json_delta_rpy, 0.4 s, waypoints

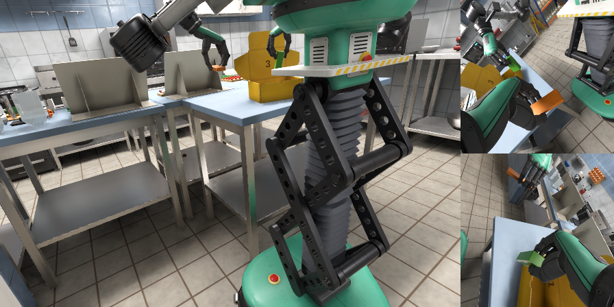R 383 -152 1069, 9 -5 -99, 52 85 0, 22, tips 15 26 124, 21 63 126, 4 63 125, -12 61 121, -28 60 110. L 365 148 1060, 0 -1 -100, 20 98 -1, 28, tips 16 -22 124, 21 -65 125, 4 -65 125, -13 -65 121, -28 -90 109. Base. Camera -460 549 1117, 82 -41 -40, -49 -87 -9

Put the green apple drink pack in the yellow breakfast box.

{"right": {"position": {"x": -0.1, "y": -0.8, "z": 0.2}, "rotation": {"roll": 0.0, "pitch": 0.0, "yaw": -0.6}, "grip": 0.08, "thumb": {"thumb_x": -0.3, "thumb_y": 11.5, "thumb_z": -2.8}, "index": {"index_x": 0.0, "index_y": -7.6, "index_z": -2.5}, "middle": {"middle_x": 0.1, "middle_y": -2.9, "middle_z": -1.1}, "ring": {"ring_x": 0.5, "ring_y": -3.3, "ring_z": -0.4}, "little": {"little_x": 0.1, "little_y": 0.0, "little_z": 0.0}}, "left": {"position": {"x": -0.4, "y": -0.1, "z": -0.3}, "rotation": {"roll": 0.1, "pitch": 0.1, "yaw": 0.3}, "grip": 0.14, "thumb": {"thumb_x": 0.5, "thumb_y": -11.0, "thumb_z": -2.0}, "index": {"index_x": -0.4, "index_y": 6.3, "index_z": -2.3}, "middle": {"middle_x": 0.2, "middle_y": 2.1, "middle_z": -0.6}, "ring": {"ring_x": 0.1, "ring_y": 1.5, "ring_z": -0.6}, "little": {"little_x": 0.3, "little_y": -0.1, "little_z": 0.1}}, "base": {"forward": 10.0, "left": -110.6, "turn_left": 1.7}}
